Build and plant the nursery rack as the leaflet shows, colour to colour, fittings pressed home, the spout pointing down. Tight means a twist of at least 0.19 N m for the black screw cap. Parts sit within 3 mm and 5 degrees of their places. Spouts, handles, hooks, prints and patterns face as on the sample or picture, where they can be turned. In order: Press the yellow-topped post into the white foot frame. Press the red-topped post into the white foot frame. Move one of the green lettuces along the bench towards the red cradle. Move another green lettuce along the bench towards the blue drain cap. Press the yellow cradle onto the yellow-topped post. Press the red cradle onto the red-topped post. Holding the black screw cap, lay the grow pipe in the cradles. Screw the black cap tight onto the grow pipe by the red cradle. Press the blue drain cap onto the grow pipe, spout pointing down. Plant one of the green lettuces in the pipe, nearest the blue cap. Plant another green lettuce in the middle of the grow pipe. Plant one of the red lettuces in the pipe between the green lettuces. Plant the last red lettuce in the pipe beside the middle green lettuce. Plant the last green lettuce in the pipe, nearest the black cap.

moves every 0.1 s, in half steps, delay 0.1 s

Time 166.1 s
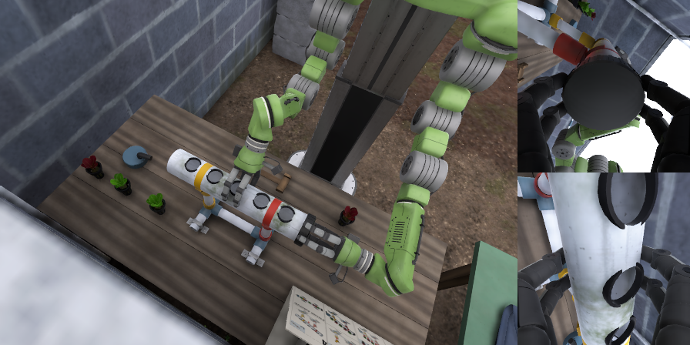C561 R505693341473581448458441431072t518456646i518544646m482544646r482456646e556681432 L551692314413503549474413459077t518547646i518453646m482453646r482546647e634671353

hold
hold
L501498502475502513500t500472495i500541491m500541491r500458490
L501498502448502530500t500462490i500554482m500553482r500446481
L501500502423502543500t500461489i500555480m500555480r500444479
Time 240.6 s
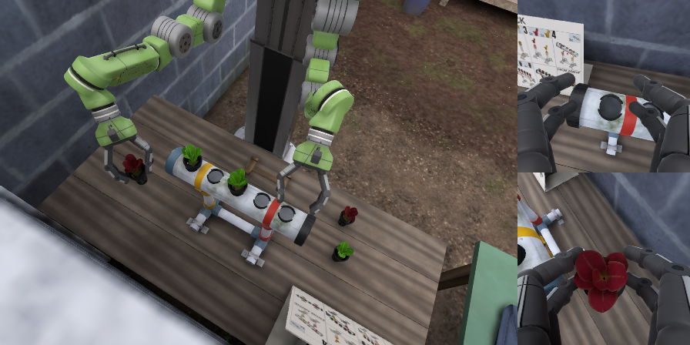C561 R438676347534576445413503450044t519470647i518530647m482531646r482469647e453648447 L541665323474562426406500533065t518541646i518459646m482460646r482541646e565679425

R589444466499470498500r500507498
R595446474497470499500
R602458487497468499500m500493499
R606470500497468499500r500507499
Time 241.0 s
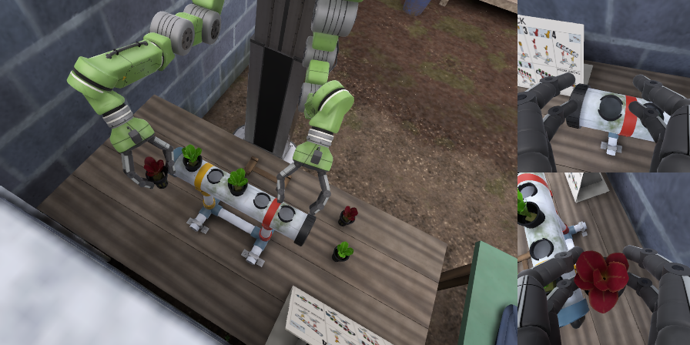C561 R457664339546576454426503432044t519470647i518530647m482531646r482469646e457637438 L541664323474562426406500533065t518541646i518459646m482460646r482541646e565680424

R606482512497470499500
R600494522496472500500
R587500526496474500500m500492499
R562502523498482501500
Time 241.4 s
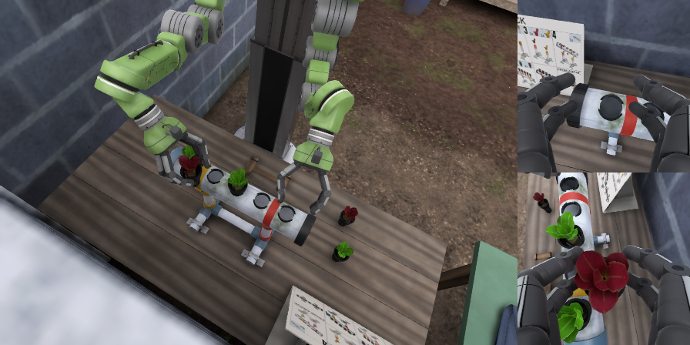C561 R480660341555575463443501418044t519470647i518530647m482531646r482469646e465634436 L541664323474562426406500533065t518541646i518459646m482460646r482541646e565680424

R538500516500488500500r500508499
R516500509
hold
hold
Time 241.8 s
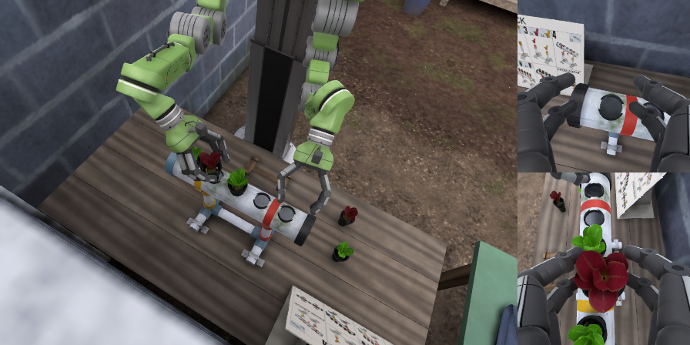C561 R489661344558575468451500413044t519470647i518530647m482531647r482469647e469636437 L541664323474562426406500533065t518541646i518459646m482460646r482541646e565680424

Rm500492499
hold
hold
R498498505r500509498
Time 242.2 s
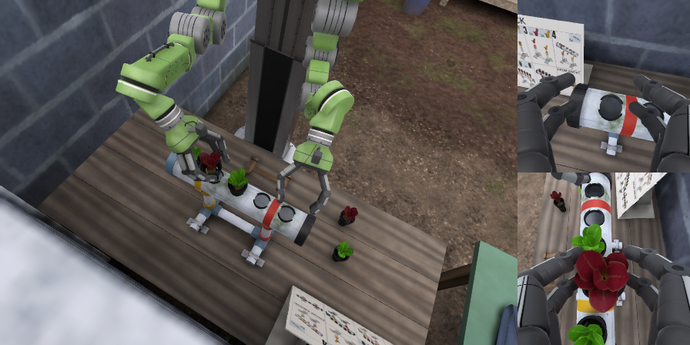C561 R489661344558575468451501413044t519470647i518530647m482531647r482469647e468636437 L541664323474562426406500533065t518541646i518459646m482460646r482541646e565680424

hold
R498498505m500491499
R498498505
Rm500491498
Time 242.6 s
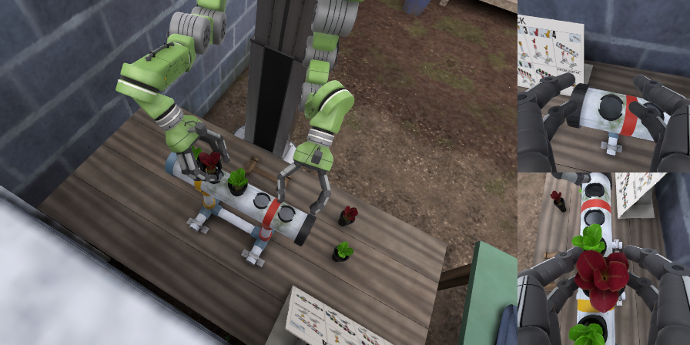C561 R489661344558575468451501413044t519470647i518530647m482531647r482469647e468636437 L541664323474562426406500533065t518541646i518459646m482460646r482541646e565680424

hold
hold
R500498504m500491498
R501504515e499516503 Le499498498
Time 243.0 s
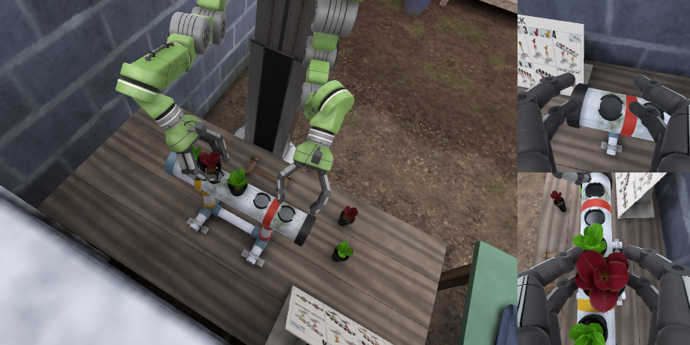C561 R489661344558575468451501413044t519470647i518530647m482531647r482469647e468636437 L541664323474562426406500533065t518541646i518459646m482460646r482541646e565680424

R502510524e500532509 Le499496498
R503516530502500499500r500509498
R503518528
R503520519
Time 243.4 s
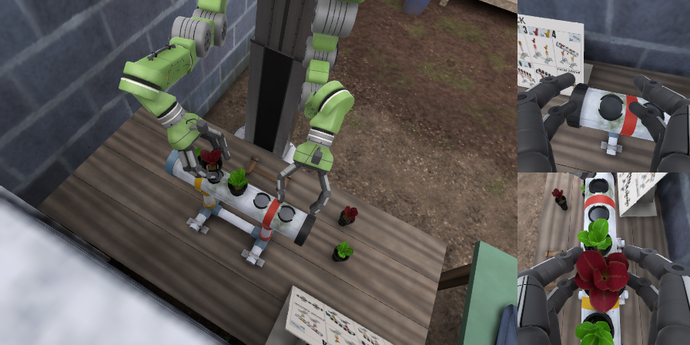C561 R489663347558575468451501413044t519470647i518530647m482531647r482469647e469641439 L541665323474562426406500533065t518541646i518459646m482460646r482541646e565680424

R502518508m500490498
R500516504
R499518503m500490497
R499524503
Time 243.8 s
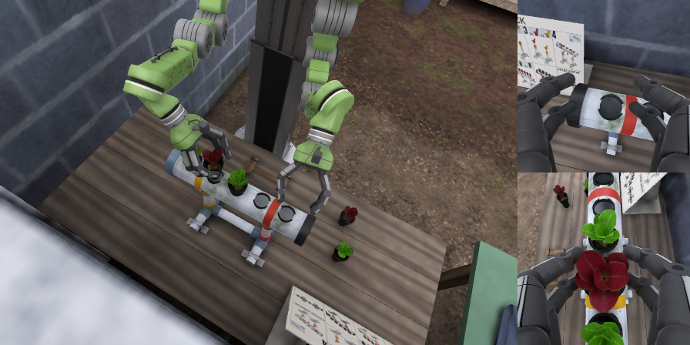C561 R490667350558575469451501413044t519470647i518530647m482531647r482469647e469644441 L541664323474562426406500533065t518541646i518459646m482460646r482541646e565680424

R499530503r500510498
R500532504
R501526502
R501520502
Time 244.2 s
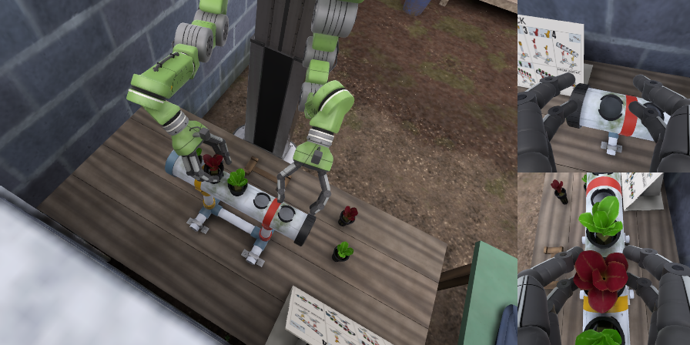C561 R490673349558575469451502413044t519470647i518530647m482530646r482469647e469647442 L541664323474562426406500533065t518541646i518459646m482460646r482541646e565680424

R499516503
R499512503m500490498
R499506503t500497500i500503500m500493499r500508498
Rt500492500i500508500m500499500r500502499
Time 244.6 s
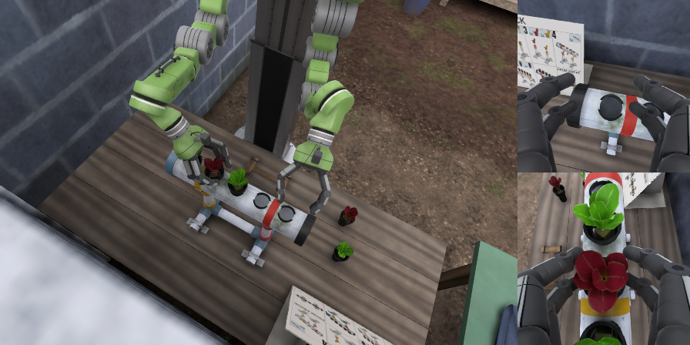C561 R490677349558575469451502413044t519470647i518530647m482530646r482469647e469650442 L541664323474562426406500533065t518541646i518459646m482460646r482541646e565680424

Rm500501500r500501499
Rm500502499r500499499
Rm500502499r500498499
Rm500503500r500497500
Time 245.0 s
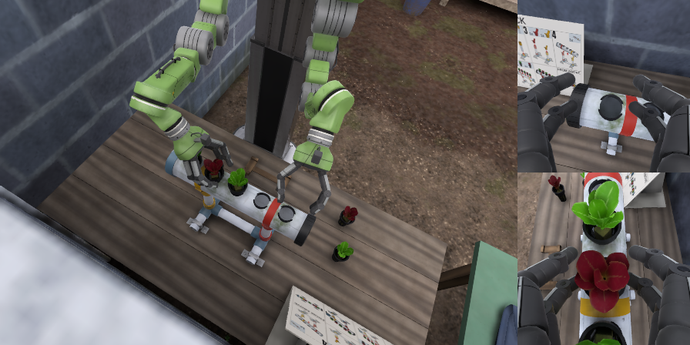C561 R490677349558575469451501413058t519463647i518537647m482533646r482468646e469650442 L541664323474562426406500533065t518541646i518459646m482460646r482541646e565680424

Rm500504501r500496501
Rm500504501r500496501
Rr500496501
hold
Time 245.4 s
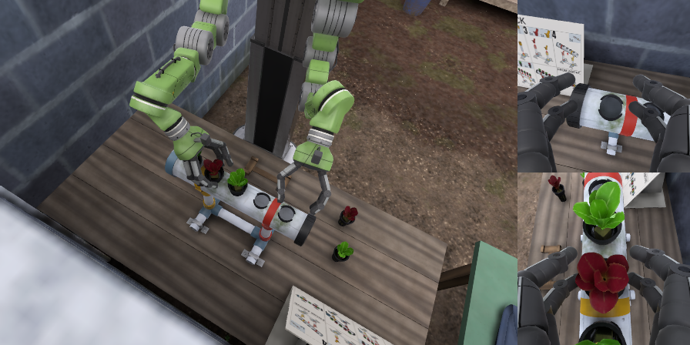C561 R490677349558575469451501413059t519462647i518538647m482536647r482464646e469650442 L541664323474562426406500533065t518541646i518459646m482460646r482541646e565680424

Rm500501500
hold
hold
hold
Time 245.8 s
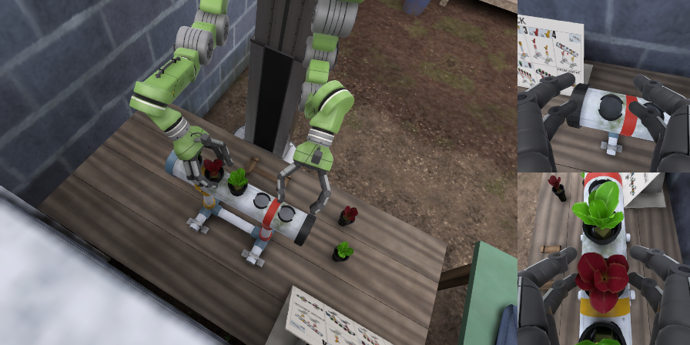C561 R490677349558575469451501413059t519462647i518538647m482538647r482462647e469650442 L541664323474562426406500533065t518541646i518459646m482460646r482541646e565680424

hold
R497488506t500497500i500503500m500503500r500497500 Le501490506
R491474509
R482448514i500503500m500503500
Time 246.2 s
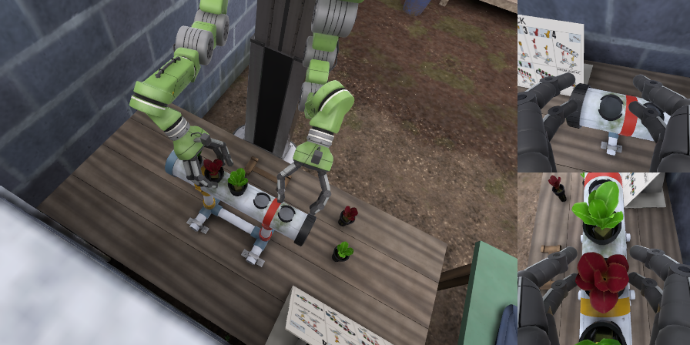C561 R490677349558575469451502413061t519462647i518538647m482538647r482461647e469649442 L541665323474562426406500533065t518541646i518459646m482460646r482541646e565679425

R472432520e486472499
R457420525499508498500e481476508
R446432531499518498500e479484520
R436452537499528498500e482498539
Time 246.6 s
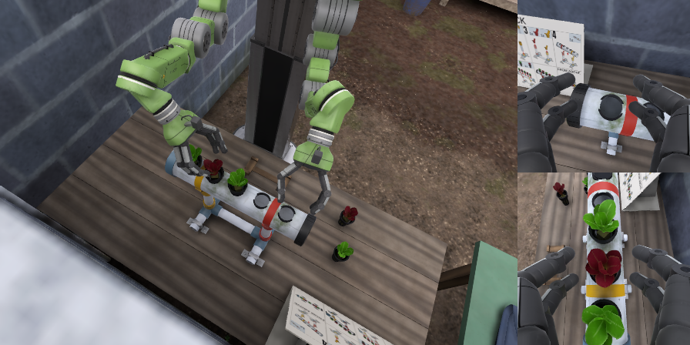C561 R484664352558575467449501414065t519460647i518541647m482541647r482459647e467644444 L541665323474562426406500533065t518541646i518459646m482460646r482541646e565679425

R432474538497534499500e485518544 Le499498498
R430490539497536499500
R428496539497536499500
R426502540496536497500
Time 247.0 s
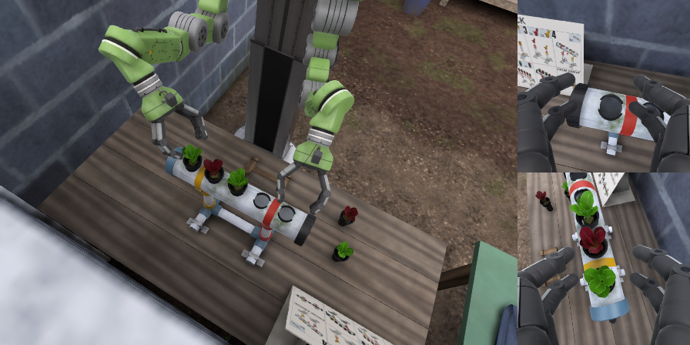C561 R470657359549573453431500428065t519460647i518541647m482541647r482459647e464647453 L541664323474562426406500533065t518541646i518459646m482460646r482541646e565679426

R426510540496538497500
R426514540496538500500
R426514540496536500500
R428514539496536500500
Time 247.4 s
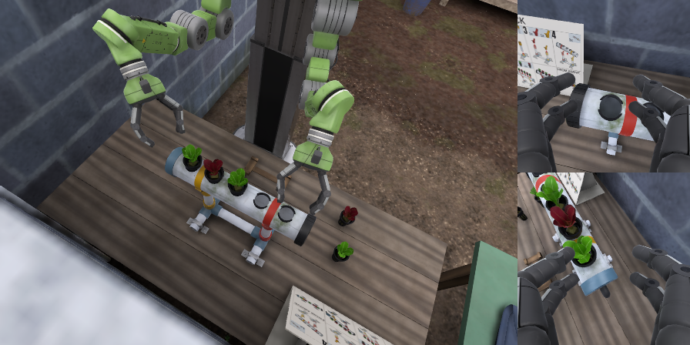C561 R454659367535571439414499449065t519460647i518541647m482541647r482459647e463653464 L541664323474562426406500533065t518541646i518459646m482460646r482541646e565678426

R428516539496538500500
R428516539496538500500
R426516540494536501500
R426516540494536501500
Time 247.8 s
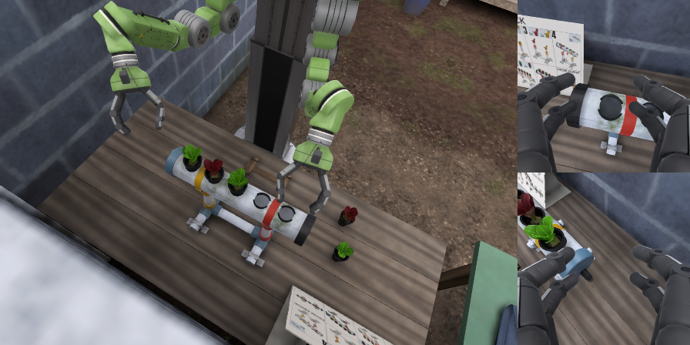C561 R438662374518569430403498474065t519460647i518541647m482541647r482459647e463659473 L541664323474562426406500533065t518541646i518459646m482460646r482541646e565678426

R429516540496538500500
R429516540496538500500
R428518539496538500500
R428518539496538500500
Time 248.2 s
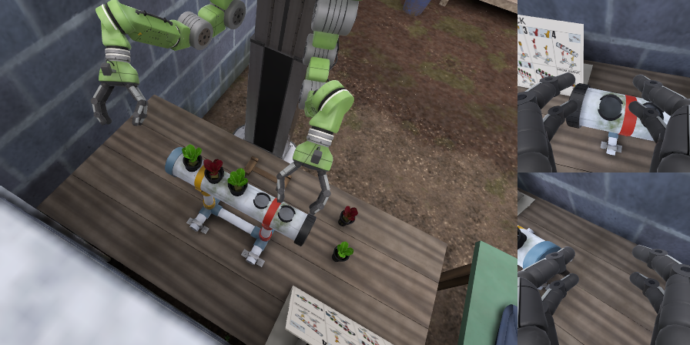C561 R422666382498566425400498501065t519460647i518541647m482541647r482459647e464665480 L541664323474562426406500533065t518541646i518459646m482460646r482541646e565678425

R428516539496536500500
R433514536495534498500
R442514531496530500500
R458510523496524502500
